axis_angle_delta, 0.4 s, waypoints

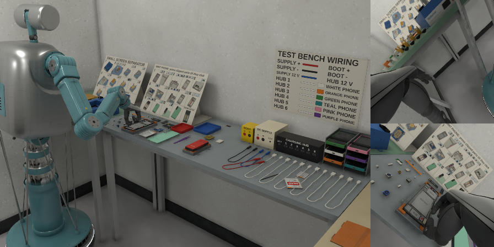R 387 -310 845, 0 0 -100, 100 -1 0, 4, tips 18 33 106, 18 61 108, 6 43 72. L 80 305 720, 0 0 -100, -100 -1 0, 96, tips 15 12 123, 21 -106 124, 4 -106 125. Base. Camera -778 -1741 1543, 69 63 -36, 67 -74 -1

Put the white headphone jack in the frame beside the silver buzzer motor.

right position: 0.0 0.0 -0.4; rotation: 0.18 0.91 0.37 0.1; gripper: 0.7; thumb: 0.0 -0.2 0.0; index: 0.0 0.2 -0.1; middle: 0.0 0.0 0.1
left rotation: -0.19 0.16 -0.97 0.5
base: 0.0 -0.1 0.0
